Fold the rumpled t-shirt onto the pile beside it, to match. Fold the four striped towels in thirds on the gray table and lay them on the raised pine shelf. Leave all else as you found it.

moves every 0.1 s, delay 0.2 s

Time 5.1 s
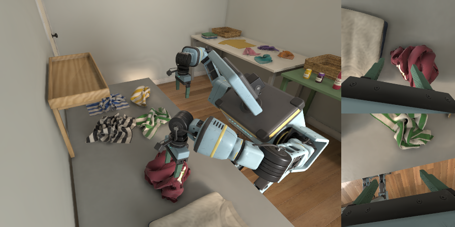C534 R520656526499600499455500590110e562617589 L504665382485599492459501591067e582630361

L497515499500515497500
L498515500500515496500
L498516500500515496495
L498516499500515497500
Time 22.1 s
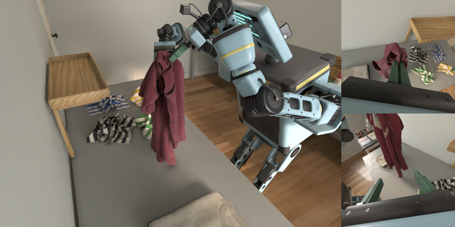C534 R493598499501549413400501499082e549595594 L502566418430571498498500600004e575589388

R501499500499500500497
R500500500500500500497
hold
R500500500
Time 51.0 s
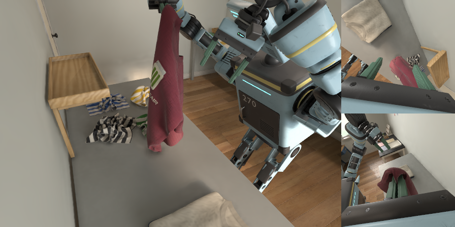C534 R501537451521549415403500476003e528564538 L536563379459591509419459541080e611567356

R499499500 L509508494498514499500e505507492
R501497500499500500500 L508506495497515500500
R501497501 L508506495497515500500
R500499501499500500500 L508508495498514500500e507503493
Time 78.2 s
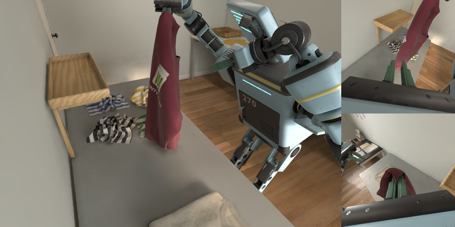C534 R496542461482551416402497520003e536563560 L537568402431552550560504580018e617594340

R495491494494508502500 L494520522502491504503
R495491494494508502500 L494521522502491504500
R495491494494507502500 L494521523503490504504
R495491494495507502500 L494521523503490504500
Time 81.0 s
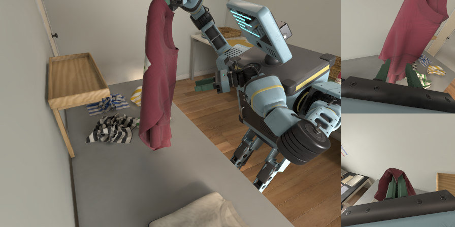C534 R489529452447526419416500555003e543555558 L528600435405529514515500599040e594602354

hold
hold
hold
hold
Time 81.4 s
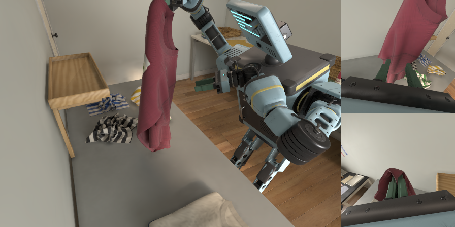C534 R489529452447526419416500555003e543555558 L528600435405529514515500599040e594602354

hold
hold
hold
hold
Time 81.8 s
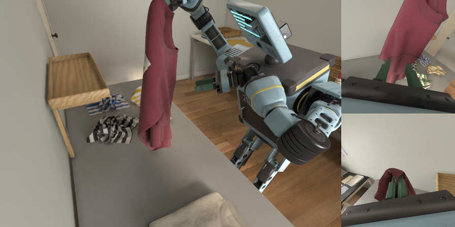C534 R489529452447526419416500555003e543555558 L528600435405529514515500599040e594602354

hold
hold
hold
hold
hold
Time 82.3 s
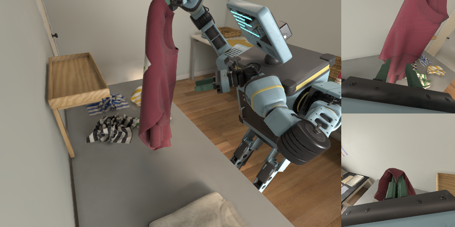C534 R489529452447526419416500555003e543555558 L528600435405529514515500599040e594602354

hold
hold
hold
R498500499499503500500 L497500504500496500500e493493509
R496500498499505501500 L494501509499493500497
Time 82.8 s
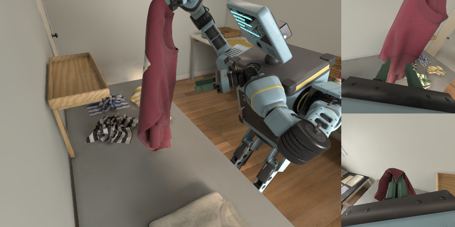C534 R489529452447526419416500555003e543555558 L528600435405529514515500599040e594602354

R495499497499506501500 L493501512499491500500
R494500497499506501500 L493502511500491500500
R495499497498506501500 L493500510500491500500
R495499497499506501500 L493501510500491500497
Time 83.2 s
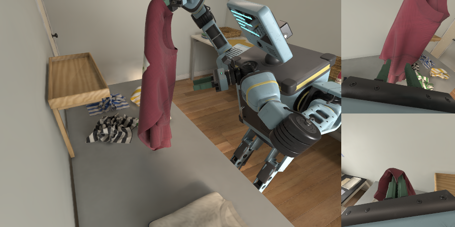C534 R487529451441525423420500561003e545552556 L525600438405530504505500600037e587598363

R494499498499506501500 L492501511500491500500
R494499499499506501500 L492501511500492500500
R494500498499506501500 L491502510500492500500
R494499499499507501500e500497494 L490502510499493500500
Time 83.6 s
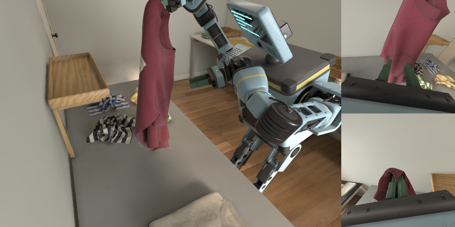C534 R485529450434523428426500567003e547549554 L522600443405530492491500600034e580596373

R494499498499506501500e498499494 L489502510500493500500
R494499498499506501500e498499493 L487502509500493500500
R493500499499506501500e498499493 L486502508500493500500
R494499499499506501500e498499493 L485501508500493500500
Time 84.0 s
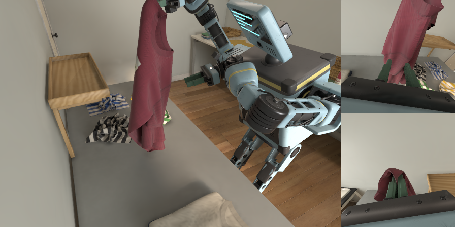C534 R482529449428521434432500574003e547548551 L517601447406530481481500598034e576595383

R494499499499506501500e498499493 L484501508500493500500
R495499499499506501500e497500493 L484502507500494500500
R497499499 L490501504500496500500
hold
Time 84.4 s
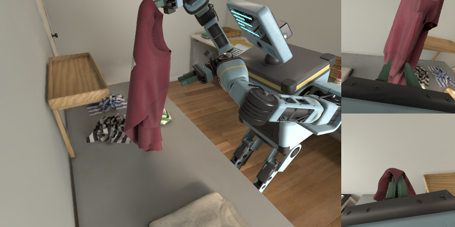C534 R480529448422519440439500579003e546548548 L510602450409530471470500595034e573594392

hold
L501500500
hold
hold
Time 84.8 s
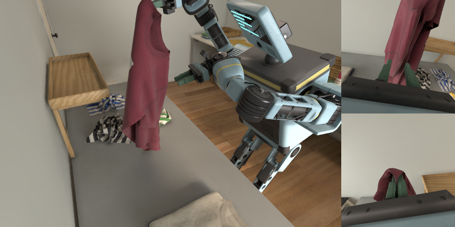C534 R479529448421519442441500580003e546548548 L508602451410530469468500595034e572594393

hold
hold
hold
hold
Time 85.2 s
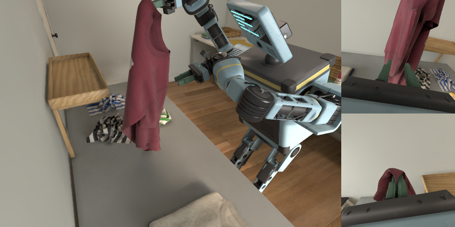C534 R479529448421519442440500580003e546548548 L508602451410530469468500595034e572594393

hold
hold
hold
hold
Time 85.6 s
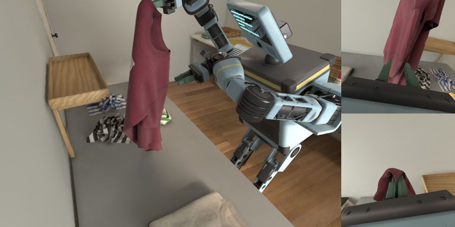C534 R479529448421519442440500580003e546548548 L508602451410530469468500595034e572594393

hold
hold
hold
hold
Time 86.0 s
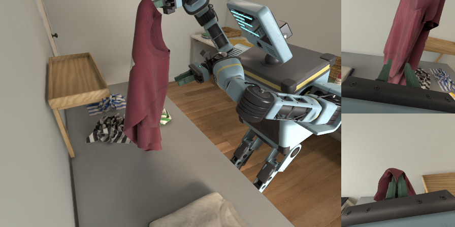C534 R479529448421519442440500580003e546548548 L508602451410530469468500595034e572594393

hold
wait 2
L496500503500499501497
L492500505500498501500
L490500506500497500500
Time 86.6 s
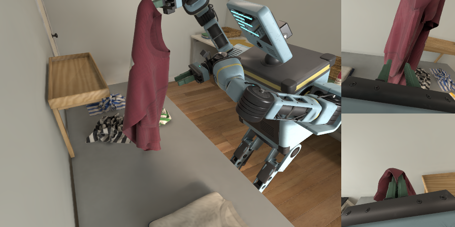C534 R479529448421519442440500580003e546548548 L508602451410530469468500595034e572594394

L490500505500497500497
L491501502500497500500e499498508
L491501500500498501500e500496505
L491500498e500498502
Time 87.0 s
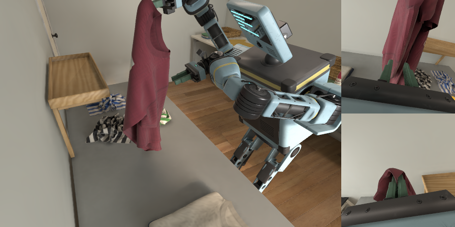C534 R479529448421519442441500580003e546548548 L504602453411529465464500593028e571594398

L490501497500500500500
L490503497
L489504496
L489505495
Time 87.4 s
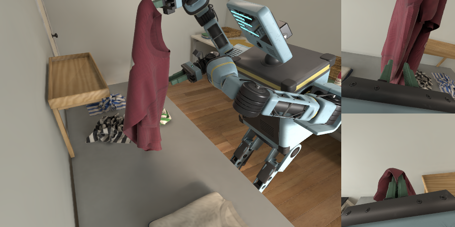C534 R479529448421519442440500580003e546548548 L500603452411529464462500593028e571594399

L489504494
L493503497
hold
hold
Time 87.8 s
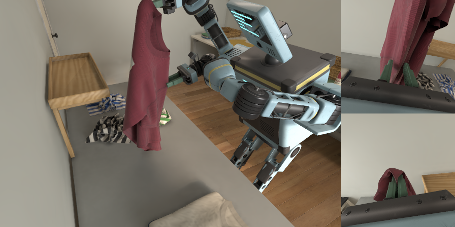C534 R479529448421519442440500580003e546548548 L495604450411529464462500593028e571596398

hold
hold
hold
L497501499500499500497
L494501498500499499490
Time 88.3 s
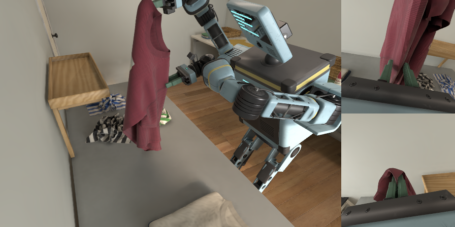C534 R479529448421519442440500580003e546548548 L495605450411529464463500593028e571596398

L495501499500500499490
L498500500500500500491
L500500500500500500492
hold
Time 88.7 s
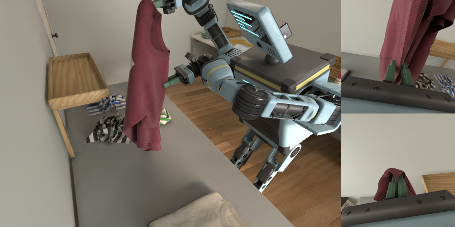C534 R479529448421519442440500580003e546548548 L493605449412529463462500592008e571596399

L500500500500500500495
hold
hold
hold
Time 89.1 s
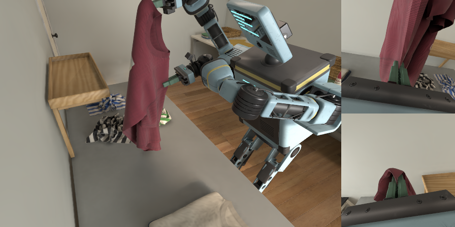C534 R479529448421519442440500580003e546548548 L493605449412530463462500592003e570596399

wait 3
R502502504501496499500 L506496489500505499500
R504504507503492498500 L512492478501510498500e511496459
R505504508503491497500 L514489473501512497500
R506504507503491497500 L514488474500512497500
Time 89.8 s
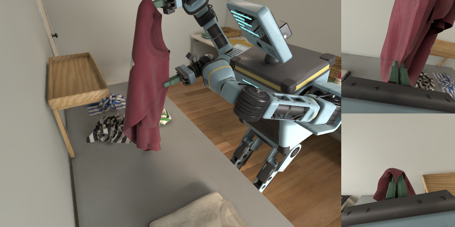C534 R480530450425521438436500577003e545550551 L496604445410531470468500595003e573596390

R505505508503490497500 L513488476500512497500
R505505509503490497500 L513487477501512497500
R506504509503490497500 L513487478501512497500e522497464
R506505508503490497500 L514486478500512497500
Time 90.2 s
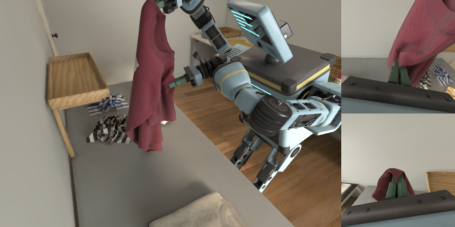C534 R482532453435527429426499567003e542554556 L502598435407535486486501599003e581595373

R506505508503491497500 L514485479500512497500
R507505508504490497500 L513485480501512497500
R507505508504490497500 L512484481501512497500
R507505507503490497500 L512484482500512497500
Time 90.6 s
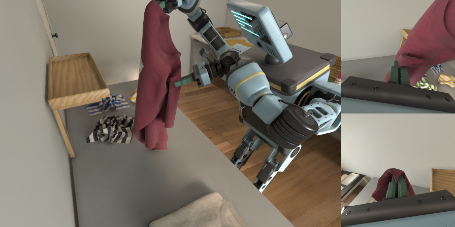C534 R485534457448534422417499555003e539559559 L508592426408539503504500600003e591595359

R507506507505490498500 L513483483499512495500
R507506508507489498500 L513483483497511494500
R507507508507489498500 L514482483497511494500
R508507508507490498500 L514482484497511494500
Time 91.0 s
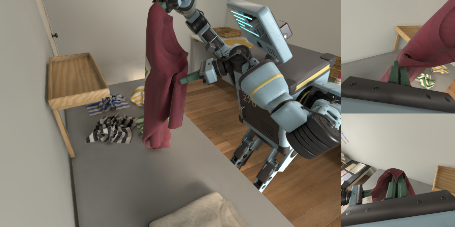C534 R488536460461542418409499542003e537561559 L514585418413546518521501598003e600594351

R508507508507490499500 L514480484497511494500
R508507508508489499500 L514479485497511494500
R508507509508489498500 L515479486497511494500
R508507508508489498500 L515478486496510494500
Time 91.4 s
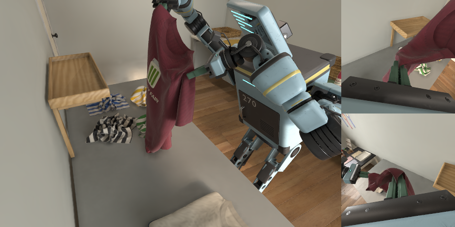C534 R491539464475551418404496527003e535563558 L520577411421554530537502593003e605591348

R508507508507490498500 L515477487496510494500e505485501
R509507508507490499500 L515476488497511494500
R509507509508489499500 L516475488497511494500
R509508509508489498500 L516475488496510494500
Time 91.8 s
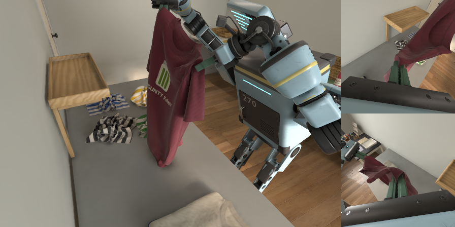C534 R495542467489561421401496511003e534562556 L527567406432562539551503586003e607585349

R508508508508489498500 L516474489496510494500
R509508508508489498500 L516472491497511494500
R509508508507489498500 L515472491497511494500
R509507508507490499500 L514474492497510495500
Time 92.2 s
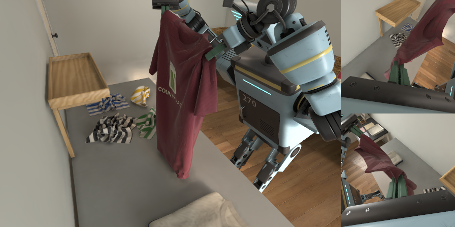C534 R498546471503570428400498495003e533562552 L534555401445570545564501577003e606577353

R505504505 L509483496498506497500
R502501502502498500500
L500500499
hold
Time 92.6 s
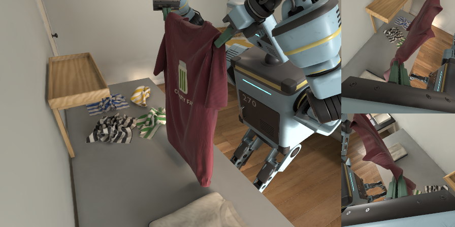C534 R501548473509574434401500485003e533561551 L538548399453574548571500570003e604571359

hold
hold
hold
hold
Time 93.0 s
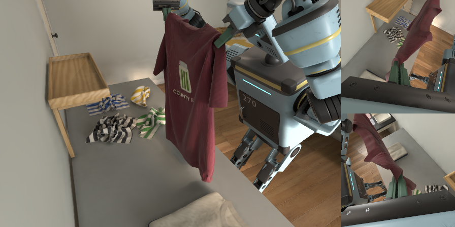C534 R501548473510575434401500485003e533561550 L538548399453574548571500570003e605571358

R500500500
hold
hold
hold
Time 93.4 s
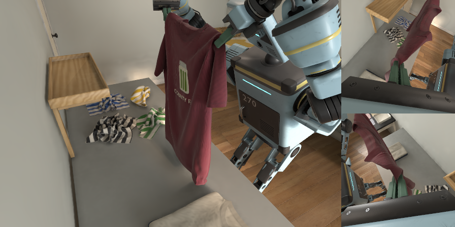C534 R501548473509575434401500485003e533561550 L538548399453574548571500570003e605571358

hold
hold
hold
hold
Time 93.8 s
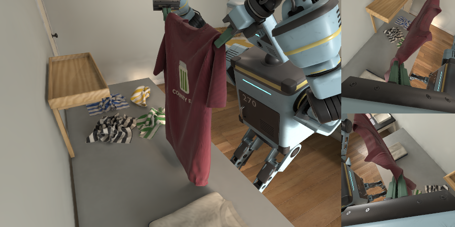C534 R501548473509575434401500485003e533561550 L538548399453574548571500570003e605571358

hold
hold
hold
hold
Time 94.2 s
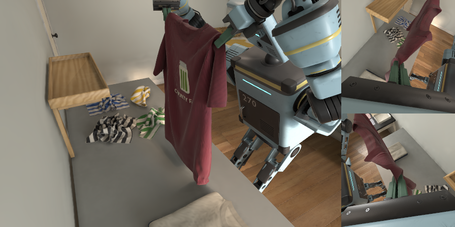C534 R501548473509575434401500485003e533561550 L538548399453574548571500570003e605571358

hold
hold
hold
hold
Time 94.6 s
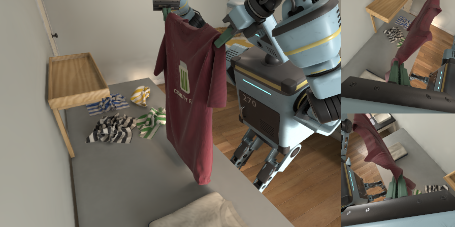C534 R501548473509575434401500485003e533561550 L538548399453574548571500570003e605571358

hold
hold
hold
hold
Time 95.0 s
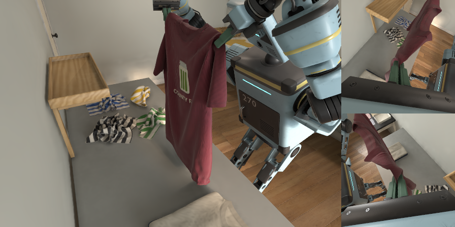C534 R501548473509575434401500485003e533561550 L538548399453574548571500570003e605571358

hold
hold
hold
hold
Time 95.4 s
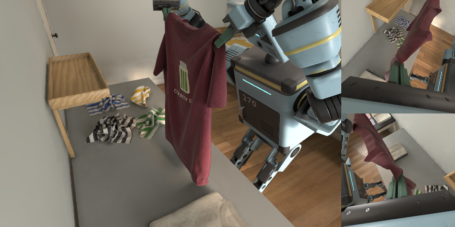C534 R501548473509575434401500485003e533561550 L538548399453574548571500570003e605571358

hold
hold
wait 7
B497499500
B487495500
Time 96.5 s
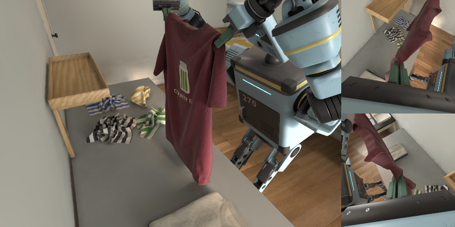C534 R501548473509575434401500485003e533561550 L538548399453574548571500570003e605571358

B472490499
R504498505499500500500 B458486499
B450483499
B448482499
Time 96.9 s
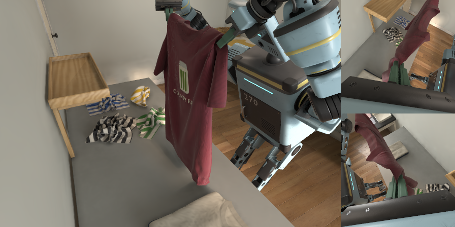C534 R507548480510575434401500485003e541561558 L544549406453574549571499570003e612571366

B451483499
R497502497 B460486499
B474490500
B490496500
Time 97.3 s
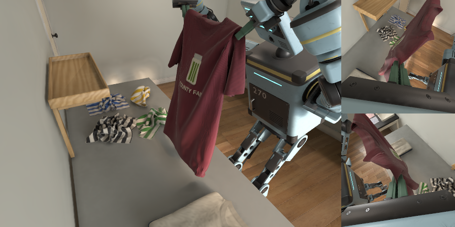C534 R524548498509574433401500486003e556561575 L561548424453574548571500570003e627571382

hold
hold
hold
hold
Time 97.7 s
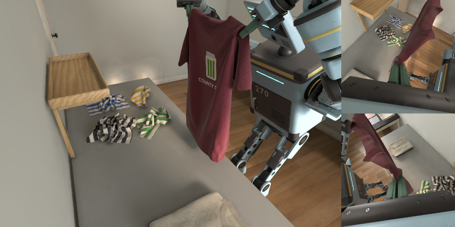C534 R525548499509574434401500486003e558561577 L562548424453574548571500570003e629571384

hold
hold
hold
hold
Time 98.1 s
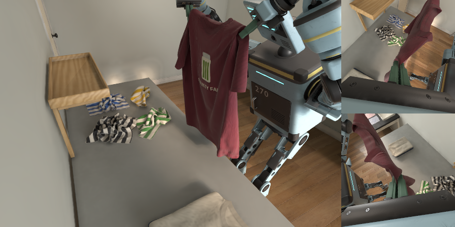C534 R526548500509574434401500486003e558561577 L563548425453574548572500570003e629571384

hold
hold
hold
hold
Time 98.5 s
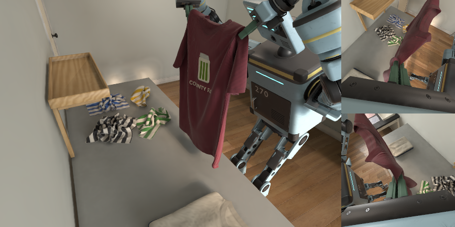C534 R526548499509574434401500486003e558561577 L562548425453574548572500570003e629571384

hold
hold
hold
hold
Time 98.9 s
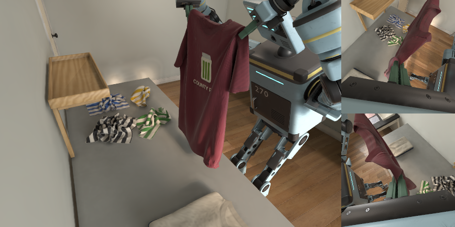C534 R525548499509574434401500486003e558561577 L562548425453574548572500570003e629571384

L500500500
hold
hold
hold
